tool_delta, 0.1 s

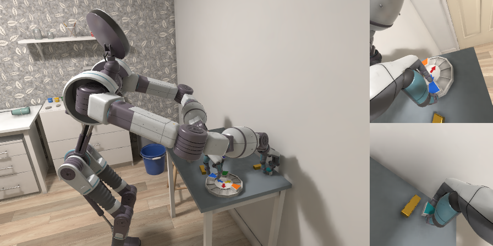R 447 800 1147, 0 100 1, 92 -1 39, 17, tips 21 32 154, 23 84 155, 9 55 92. L 132 786 1093, 0 100 1, -76 0 65, 25, tips 21 -26 153, 22 -88 155, 9 -56 78. Base. Camera 828, -1 40 92, 100 3 0

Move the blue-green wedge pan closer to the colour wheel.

R500500500500500500499t500502499i501494499m500500500 L497502488500500500512t500509500i499490500m500501507 B500500500
